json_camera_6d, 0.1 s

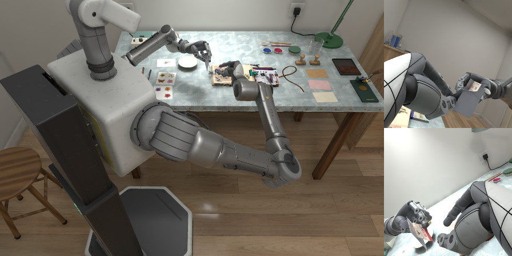R 124 -266 1228, -68 -20 71, 62 -67 41, 6, tips 16 34 134, 17 66 135, 7 47 80, -11 43 71. L 70 -311 1278, 40 85 -36, -85 49 20, 0, tips 19 -49 132, 19 -59 136, 7 -49 67, -11 -47 60. Camera 1666, 0 -67 -75
{"right": {"position": [0.124, -0.266, 1.228], "rotation": [-0.396, -0.712, -0.580, 0.616, -0.674, 0.407], "gripper": 0.006, "thumb": [0.016, 0.034, 0.134], "index": [0.017, 0.066, 0.135], "middle": [0.007, 0.047, 0.080], "ring": [-0.011, 0.043, 0.071]}, "left": {"position": [0.070, -0.311, 1.278], "rotation": [-0.345, -0.224, -0.911, -0.851, 0.485, 0.203], "gripper": 0.000, "thumb": [0.019, -0.049, 0.132], "index": [0.019, -0.059, 0.136], "middle": [0.007, -0.049, 0.067], "ring": [-0.011, -0.047, 0.060]}}

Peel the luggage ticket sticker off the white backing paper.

{"right": {"position": [0.120, -0.264, 1.227], "rotation": [-0.298, -0.741, -0.602, 0.661, -0.615, 0.430], "gripper": 0.003, "thumb": [0.016, 0.038, 0.133], "index": [0.017, 0.062, 0.134], "middle": [0.006, 0.047, 0.080], "ring": [-0.011, 0.044, 0.071]}, "left": {"position": [0.070, -0.310, 1.278], "rotation": [-0.298, -0.266, -0.917, -0.817, 0.568, 0.101], "gripper": 0.000, "thumb": [0.022, -0.065, 0.125], "index": [0.021, -0.040, 0.128], "middle": [0.007, -0.049, 0.068], "ring": [-0.011, -0.047, 0.060]}}
